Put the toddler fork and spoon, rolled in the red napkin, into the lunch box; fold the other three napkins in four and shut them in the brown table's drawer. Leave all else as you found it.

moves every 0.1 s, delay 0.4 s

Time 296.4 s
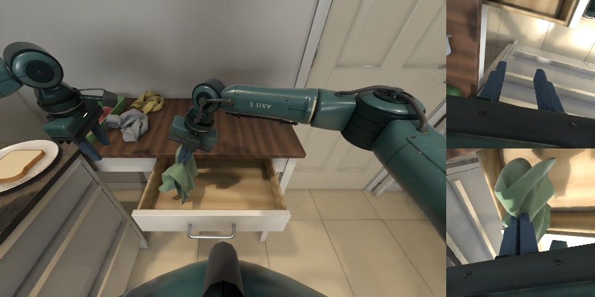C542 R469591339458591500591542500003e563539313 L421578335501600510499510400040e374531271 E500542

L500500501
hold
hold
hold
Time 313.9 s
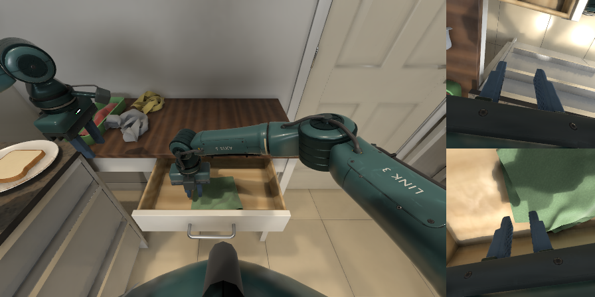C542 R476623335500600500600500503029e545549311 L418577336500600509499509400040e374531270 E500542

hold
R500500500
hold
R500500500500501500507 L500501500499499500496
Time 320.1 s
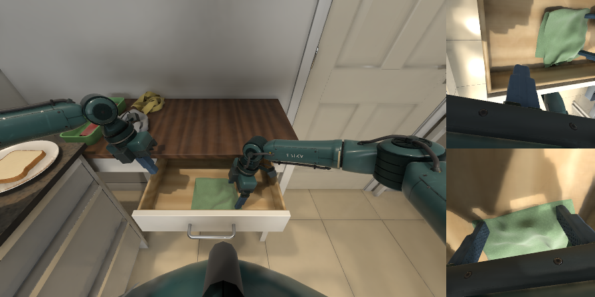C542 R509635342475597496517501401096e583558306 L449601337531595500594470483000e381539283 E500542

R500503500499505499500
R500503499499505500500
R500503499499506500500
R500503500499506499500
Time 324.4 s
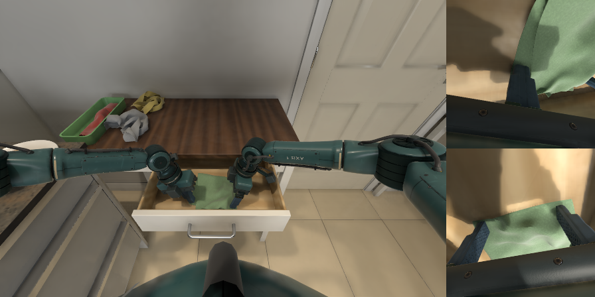C542 R508635343474597501497501400096e583558306 L474637334534594497594466491000e398555297 E500542

hold
L500502499
L501502499500498500500
L502502498500497500500
L502502497500497500500
L502502496499497500500
L503502495499497500500
L503502494500498500500
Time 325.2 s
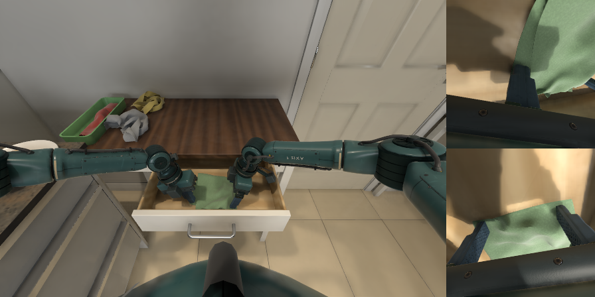C542 R508635343474597501497501400096e583558306 L474637334534594498594466492000e398555297 E500542

L503502494500498500500
L503502495500497500500
L504502495500497500500
L504502494499497500500
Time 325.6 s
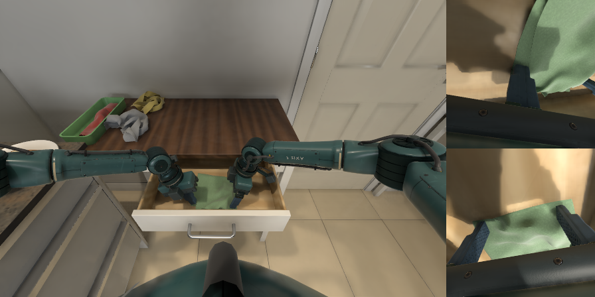C542 R508635343474597501497501400096e583558306 L475637332534594499594466497000e397555297 E500542

L504502494499497500500
L503502495500497500500
L502502496500497500500
L502502496499497500500
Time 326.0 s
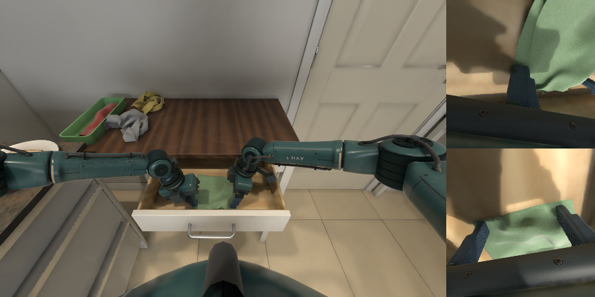C542 R508635343474597501497501400096e583558306 L477637331534594501594466500000e397555297 E500542

L502502496499497500500
L502502497
hold
hold
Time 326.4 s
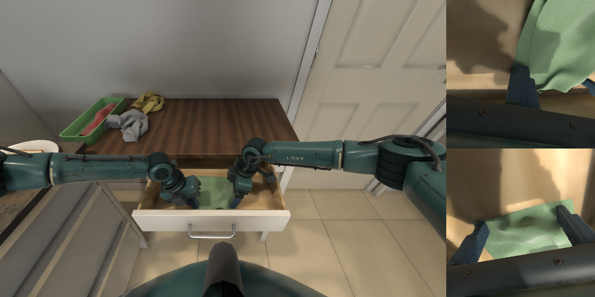C542 R508635343474597501497501400096e583558306 L478637329535594502594465505000e397555296 E500542

L499498500
L497493500
L495488501
L494485502500500501510
L492483505500502501507
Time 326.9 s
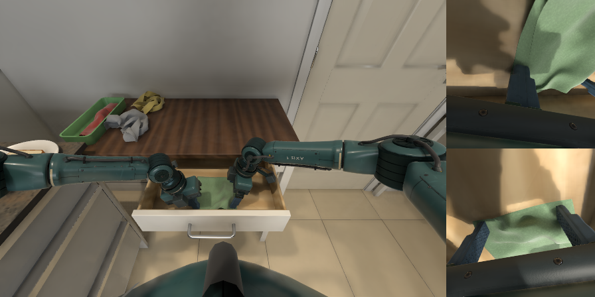C542 R508635343474597501497501400096e583558306 L479637328535594503594465507000e397555296 E500542

L489482508500503501509
L485479511500504501500
L482478513500504501508
L482477515500504501500
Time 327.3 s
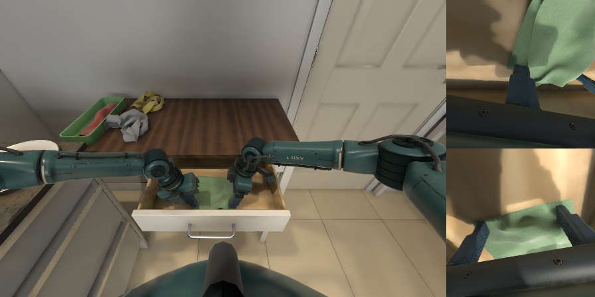C542 R508635343474597501497501400096e583558306 L477632328534594503594466507000e395553295 E500542

L481478516499504501512
L482479515499504501500e496486498
L484481513500504501506e498489499
L487485512500504502500e498492499
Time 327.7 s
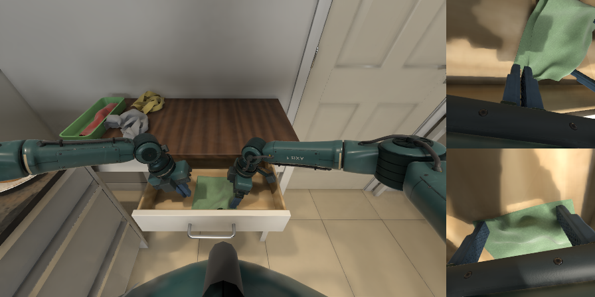C542 R508635343474597501497501400096e583558306 L470623333533594501594467502004e392549293 E500542

L490489509500504501500
L495494505
L498498502
R501503499
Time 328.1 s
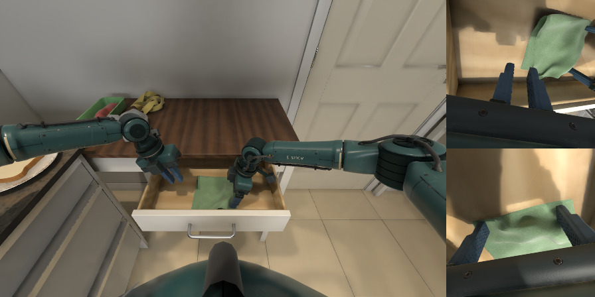C542 R508635343474597501497501400096e583558306 L463614339532595499595468496019e390544292 E500542

hold
R501504499
hold
R501502499 L500499500501503501503
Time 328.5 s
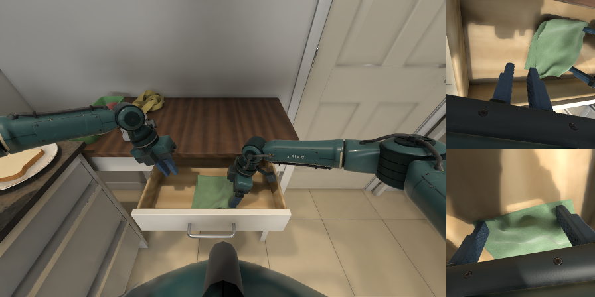C542 R508634343474597501497501400096e584557306 L460609342531595498595469492019e390541292 E500542

R501499500 L498496500502507502500
R502495500 L497493500504510503500
R502490500 L497490500504511503500
R501487500 L497489499504511503500
R501486500 L497489499504511503500
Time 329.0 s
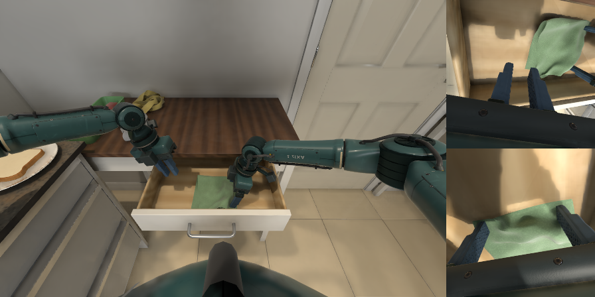C542 R508634342474597501497500400096e584557306 L460609341530595497595470489022e390541292 E500542

R502485500500500499493 L496488499504512503504
R504483499500499497500 L496486499504514503500
R505481497500499496500 L496486498503516504505
R506479496500499496500 L496485498502516504500
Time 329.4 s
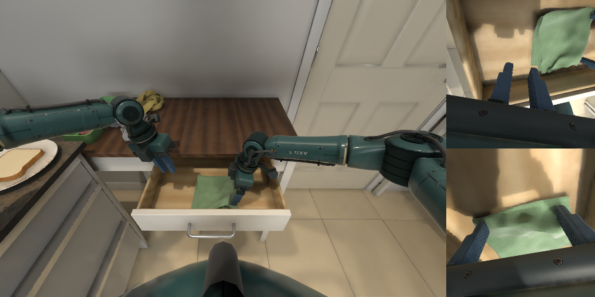C542 R508630342474597501496500400096e585555306 L458605341525597499593475472022e389539292 E500542

R506478495499499496500 L496484498502516504500
R507477495499499496493 L496484498503515504500e501489500
R508476495500499496493 L496483498503515504504
R508476494500499496493 L496483498502516504500
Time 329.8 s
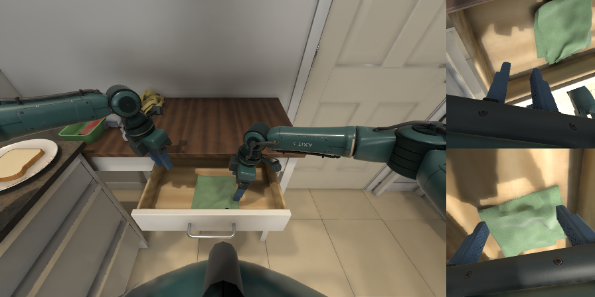C542 R510622341479598501497500400096e586551306 L456599341520598499585482451029e389537292 E500542

R508476494499499496493 L496484498502516503500
R508476495499499496493 L496485499503515503500
R509476494500499496493 L496485498502515504503
R511476494500500496493 L496486498501516504500
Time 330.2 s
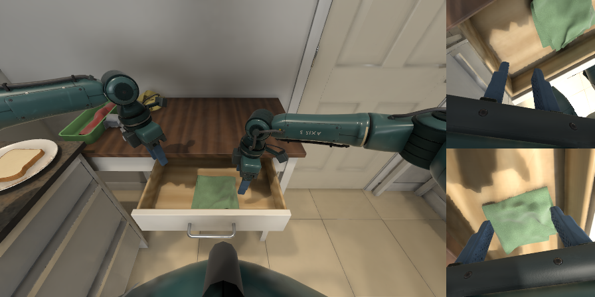C542 R514611339485599500499500400078e588545306 L455591340514599499572489431033e389532292 E500542

R512475493500500497493 L497485498501516503500
R513473493499500498493 L497485497501516502500
R514473492499500497493 L497485496501516503500
R514473492500500497493 L496486497500516503500e501491499
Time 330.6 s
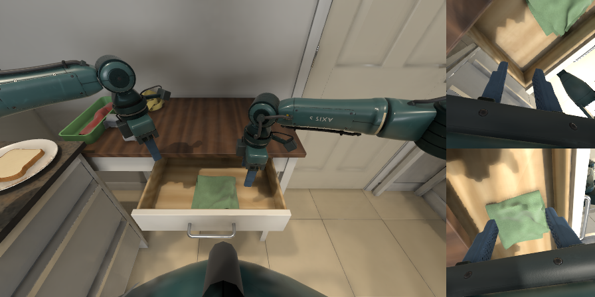C542 R517601336490600500500500400064e590538305 L453585339509600499554495416036e389530291 E500542

R514475493500500497493 L497487498500516503503e502489499
R513477493500500497494e507484493 L497488498501515503500e502493500
R511480494500500497493 L497490498501515503500
R509484495499500497500 L498491498501516503500
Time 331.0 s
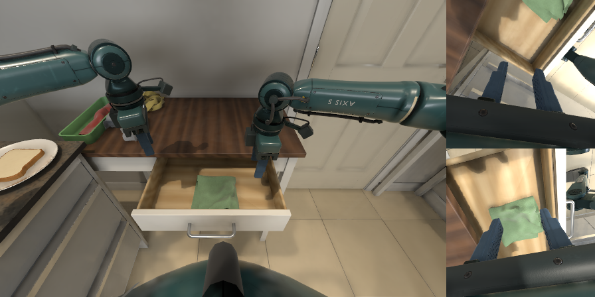C542 R523589333495600499500499400050e594532303 L451578338505600499531498405036e390527291 E500542

R506490497499500498500 L499494499500513502500
hold
hold
R500500500
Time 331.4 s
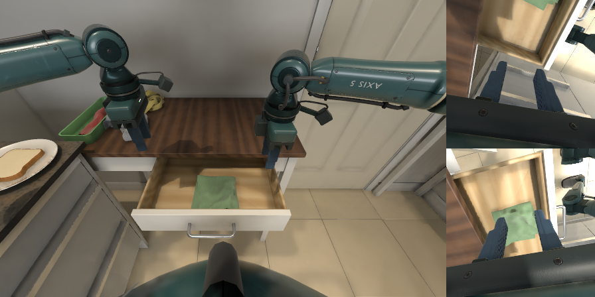C542 R529579330499600500500500400040e598526300 L450573337501600500508500400039e390524291 E500542

hold
B504501500
B515506500
B530511500
B541515500
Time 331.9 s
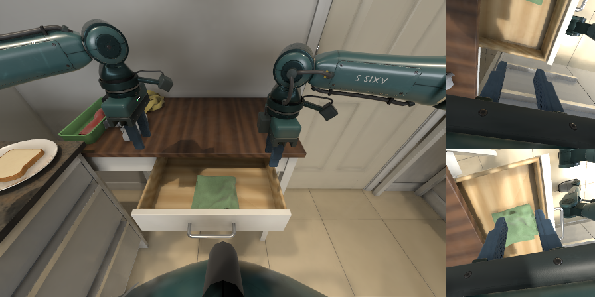C542 R530578330500600499500499400040e598524299 L450572337500600500500500400039e391524291 E500542

B545517500
B542516500
B531512500
B516506500
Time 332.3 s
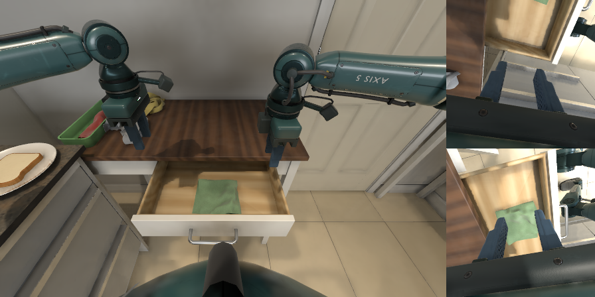C541 R530577330500600500500500400040e598524300 L450572337499600500500500400039e390524292 E500542

hold
hold
B500500500
B503501500
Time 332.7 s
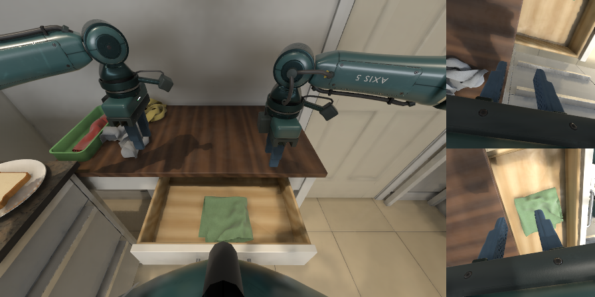C542 R530578329500600499500499400040e599524298 L450572337500600499500499400039e391524290 E500542

B505502500
B505502500
R500500500 B506502500
B507502500
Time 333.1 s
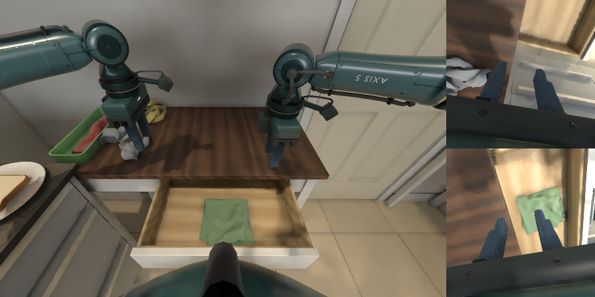C542 R530578330500600499500499400040e598524299 L450572337500600500500500400039e391524291 E500542

B508503500
B508503500
B508503500
B509503500
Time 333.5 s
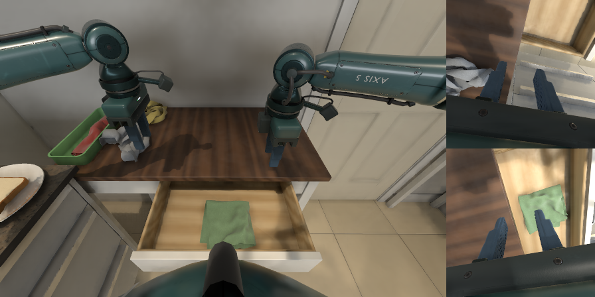C542 R530578330500600499500499400040e598524299 L450572337500600500500500400039e391524291 E500542

B509504500
B510504500
B510504500
B510503500
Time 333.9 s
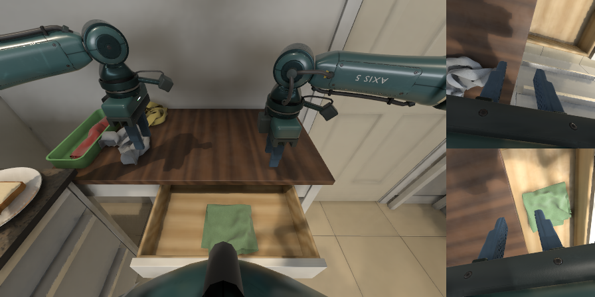C542 R530578330500600499500499400040e598524299 L450572337500600500500500400039e391524291 E500542

B510503500
B510504500
B509504500
B509504500
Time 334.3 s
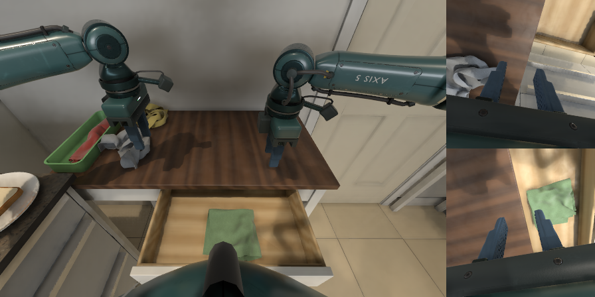C542 R530578330500600499500499400040e598524299 L450572337500600500500500400039e391524291 E500542

B509503500
B509503500
B508503500
B507503500
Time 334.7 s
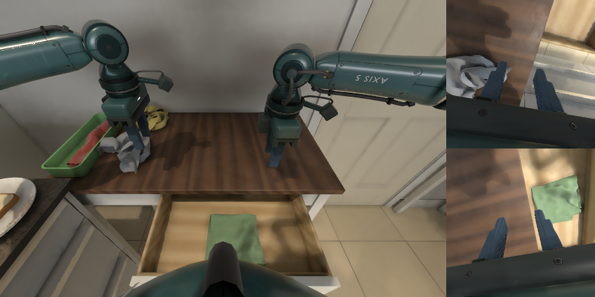C542 R530578330500600499500499400040e598524299 L450572337500600499500499400039e391524291 E500542

B507503500
B506502500
B506502500
B505502500
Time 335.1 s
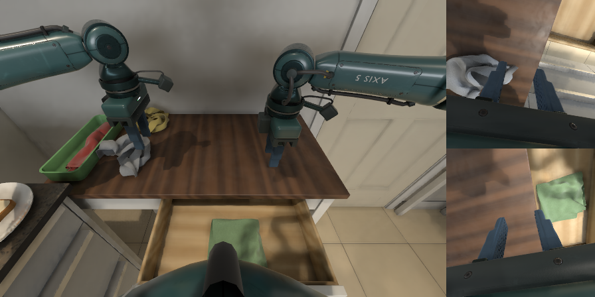C542 R530578330500600499500499400040e598524299 L450572337500600499500499400039e391524291 E500542

B503501500
B502501500
hold
hold
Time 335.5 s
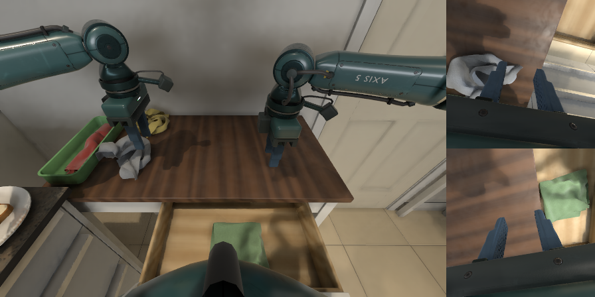C542 R530578330500600499500499400040e598524299 L450572337500600499500499400039e391524291 E500542

B501500500
hold
B502500500
B502501500
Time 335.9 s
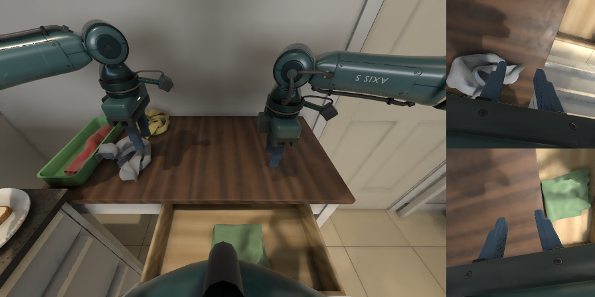C542 R530578330500600499500499400040e598524299 L450572337500600499500499400039e391524291 E500542

B503501500
B503501500
B504502500
B504502500
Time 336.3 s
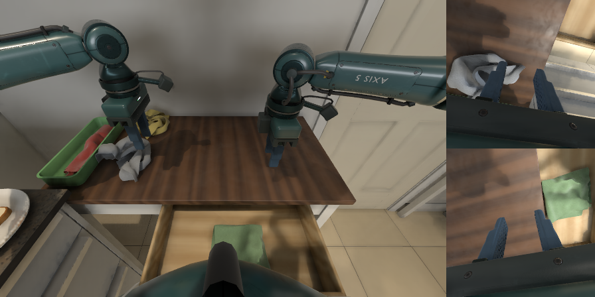C542 R530578330500600499500499400040e598524299 L450572337500600500500500400039e391524291 E500542

B505502500
B505502500
B505502500
B505501500
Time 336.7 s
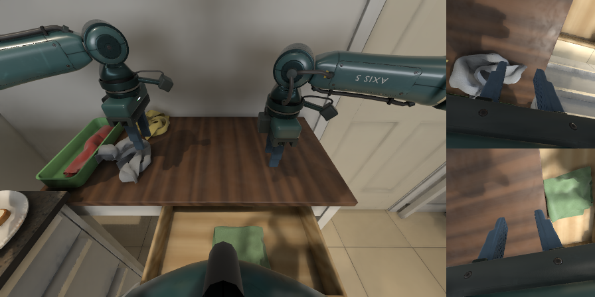C542 R530578330500600499500499400040e598524299 L450572337500600500500500400039e391524291 E500542

B505501500
B504502500
B504502500
B504502500
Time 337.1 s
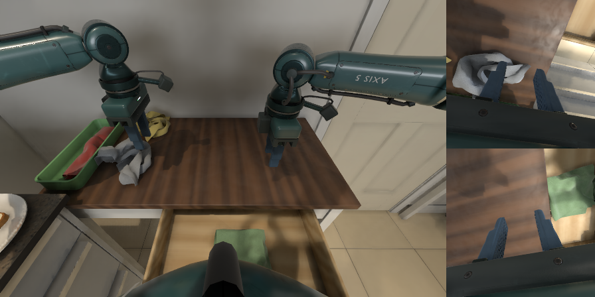C542 R530578330500600499500499400040e598524299 L450572337500600499500499400039e391524291 E500542

B503501500
B503501500
hold
B502501500
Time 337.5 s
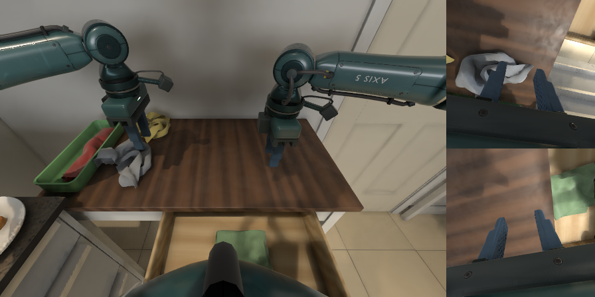C542 R530578330500600499500499400040e598524299 L450572337500600500500500400039e391524291 E500542

hold
hold
hold
R499500500500501500500 L499500500
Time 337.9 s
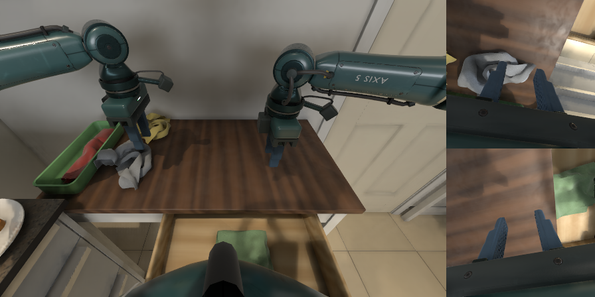C542 R530578330500600499500499400040e598524299 L450572337500600499500499400039e391524291 E500542

R493500499502506502500 L496499500
R486500498504511504497 L491499501
R480500496505513504500 L486498502
R475500495505513504500 L483497502
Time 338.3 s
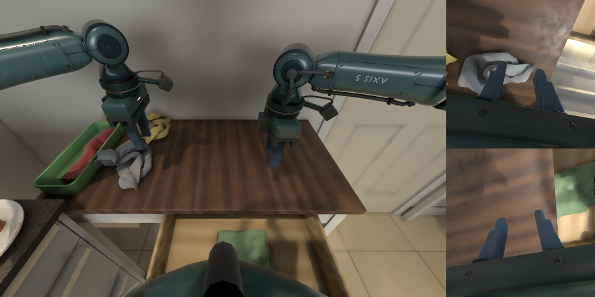C542 R530578330500600499500499400040e598524299 L450572337500600499500499400039e391524291 E500542

R470500495505513505500 L480497502
R467500494505513505500 L478497502
R465500493505513504500 L476496502
R463500493505513504496 L475496503
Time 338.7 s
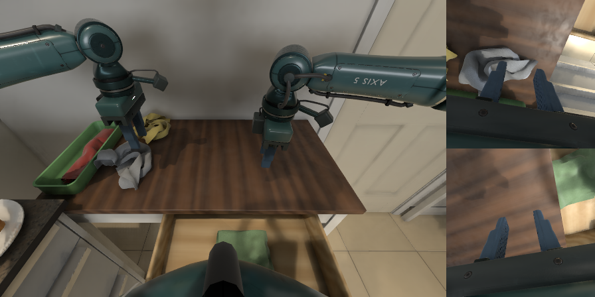C542 R524578329496600504486504401037e597524300 L446571337500600500500500400039e389524289 E500542

R462500493505514505500 L474496503
R462500492505514505495e469492509 L475496503
R462500492505513504500e466491508 L476496503
R462501493505513504500e464494507 L476496502
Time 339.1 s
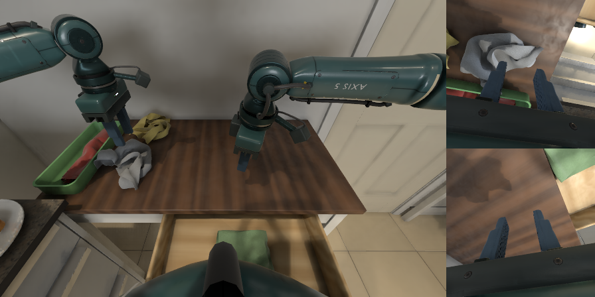C542 R510578326491599513466509406037e589523304 L437570338500600500500500400039e385525285 E500542

R463501494505513505500e465495505 L477497502
R464500495505513506500 L479497503
R465502495505512507500 L482497503501500500500
R464506495505511508497 L483497502
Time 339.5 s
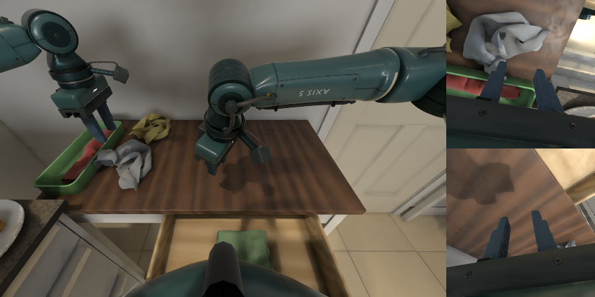C542 R494578323488597523447513416032e575520308 L426568340500600500500500400039e381526281 E500542

R463508495505510509500 L483497502
R462510495505510510500 L483497503
R463512495505510510500 L484497503
R463513495505510509500 L485498503e499496497
